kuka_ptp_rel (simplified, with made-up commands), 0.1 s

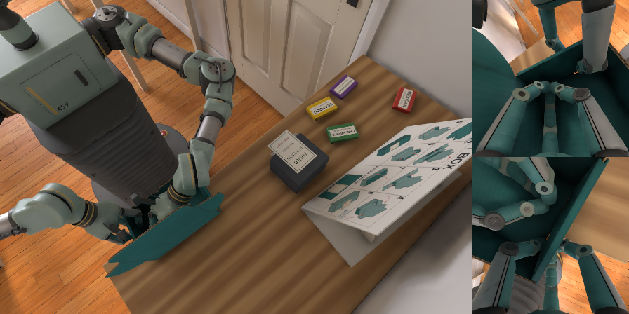R joints 98 37 -95 111 -116 81 -27, 512 -88 23, 23 27 -93, -15 -94 -31, 4, tips 0 -15 145, 5 5 143, -5 6 142. L joints 85 22 -81 79 -87 68 -152, 577 -54 45, 1 -72 -69, -100 2 -4, 0, tips 0 8 147, 7 -3 148, -6 -4 146. Torso joints 204. Base. Camera 854 57 804, -37 23 -90, 65 76 -7

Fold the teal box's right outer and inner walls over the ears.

R: GRIP(0.0)
L: PTP_REL {A1 -0.36, A2 -0.13, A3 -0.10, A4 0.05, A5 -0.18, A6 -0.40, A7 0.15}
